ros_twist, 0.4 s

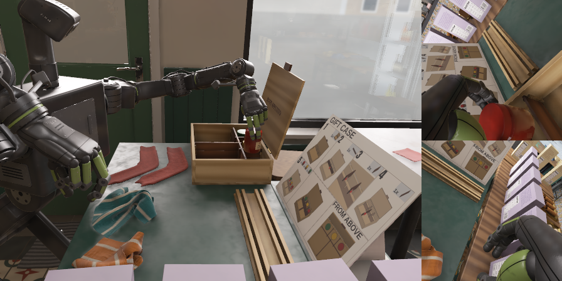R 321 -263 1050, -1 1 -100, 97 26 0, 28, tips 15 25 124, 24 69 125, 6 69 125, -10 40 66, -22 39 59. L 516 355 967, 23 10 -97, -37 93 0, 49, tips 16 -13 124, 24 -78 126, 6 -77 126, -10 -42 56, -22 -41 51. Base. Camera 666 -646 1347, -27 88 -38, 95 30 4

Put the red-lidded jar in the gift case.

right_twist: {linear: {x: 0.000, y: 0.000, z: 0.000}, angular: {x: 0.00, y: 0.00, z: 0.00}}
right_gripper: {position: 0.028}
right_thumb: {thumb_x: 0.000, thumb_y: 0.000, thumb_z: 0.000}
right_index: {index_x: 0.000, index_y: 0.000, index_z: 0.000}
right_middle: {middle_x: 0.000, middle_y: 0.000, middle_z: 0.000}
right_ring: {ring_x: 0.000, ring_y: 0.000, ring_z: 0.000}
right_little: {little_x: 0.000, little_y: 0.000, little_z: 0.000}
left_twist: {linear: {x: 0.026, y: 0.028, z: -0.013}, angular: {x: 0.00, y: 0.00, z: 0.00}}
left_gripper: {position: 0.034}
left_thumb: {thumb_x: -0.004, thumb_y: 0.001, thumb_z: 0.000}
left_index: {index_x: 0.002, index_y: -0.003, index_z: 0.001}
left_middle: {middle_x: 0.000, middle_y: 0.000, middle_z: 0.000}
left_ring: {ring_x: 0.001, ring_y: -0.004, ring_z: 0.000}
left_little: {little_x: 0.000, little_y: 0.000, little_z: 0.000}
cmd_vel: {linear: {x: 0.000, y: 0.000}, angular: {z: 0.000}}
